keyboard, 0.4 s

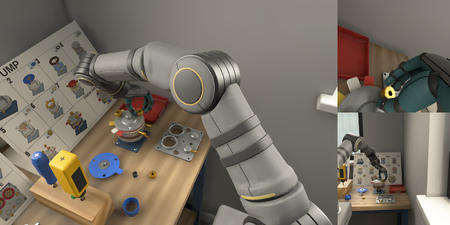R -104 532 567, -1 100 -1, 89 2 46, 21, tips 13 22 105, 20 56 106, 5 56 105. Base. Camera 638, -2 69 72, 100 3 0

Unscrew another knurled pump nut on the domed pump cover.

> f1 e13 thumb -2 0 0
